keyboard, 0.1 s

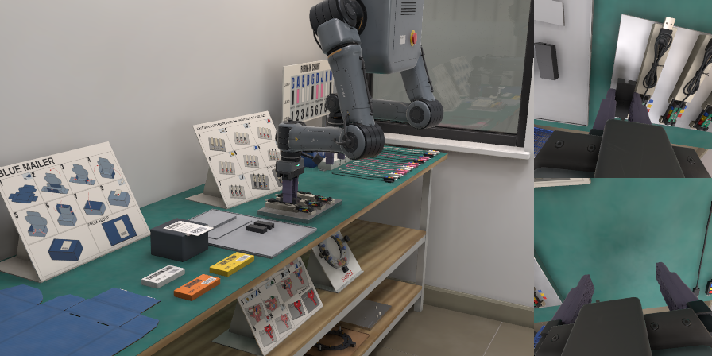R 260 565 2506, 0 100 0, 49 0 87, 94. L 80 605 2117, 0 100 -1, 50 1 87, 23. Base. Camera 1476, 0 25 97, 100 -1 0

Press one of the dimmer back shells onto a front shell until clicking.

L> d20 w22 x23
